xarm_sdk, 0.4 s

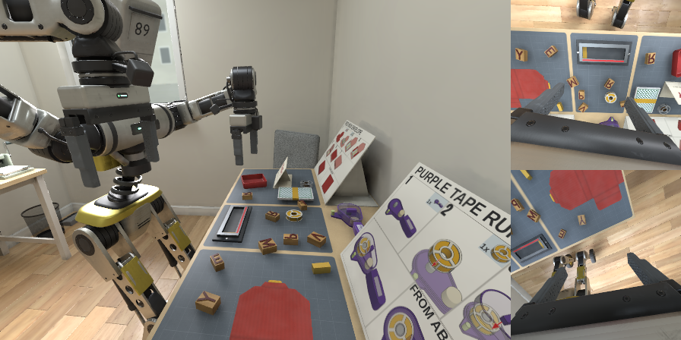R 366 -322 327, 0 0 -100, 0 -100 0, 110. L 439 27 251, 0 0 -100, 0 100 0, 110. Base. Camera 685 -593 437, -32 89 -33, 94 33 -4
right.set_servo_cartesian([366.5, -321.6, 326.8, -180.0, 0.0, 0.0])
right.set_gripper_position(850)
left.set_servo_cartesian([438.7, 26.8, 250.8, 180.0, -0.1, -180.0])
left.set_gripper_position(850)
base.move(0.0, 0.0, 0.0)

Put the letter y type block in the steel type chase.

right.set_servo_cartesian([365.4, -321.7, 327.3, -180.0, 0.0, 0.0])
left.set_servo_cartesian([437.7, 26.9, 251.8, 180.0, 0.0, -180.0])
base.move(70.7, -3.1, -4.5)
